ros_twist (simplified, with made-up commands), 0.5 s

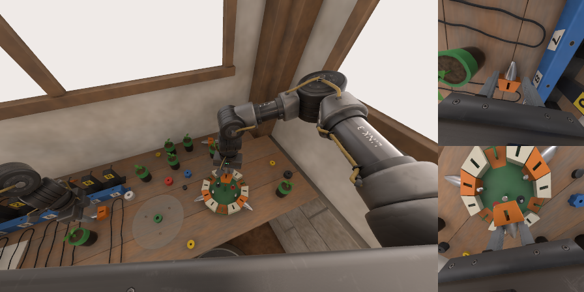R 456 -54 944, 0 0 -100, 20 98 0, 29. L 328 519 879, 0 1 -100, 94 35 0, 50. Base. Head -3 50. Camera 128 -3 1520, 64 -3 -77, -5 -100 0

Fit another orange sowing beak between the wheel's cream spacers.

right_twist: {linear: {x: 0.124, y: -0.027, z: -0.043}, angular: {x: 0.00, y: 0.00, z: 0.00}}
right_gripper: {position: 0.027}
left_twist: {linear: {x: 0.000, y: 0.000, z: 0.000}, angular: {x: 0.00, y: 0.00, z: 0.00}}
left_gripper: {position: 0.050}
cmd_vel: {linear: {x: 0.000, y: 0.000}, angular: {z: 0.000}}
head: {pan: 0.00, tilt: 0.00}
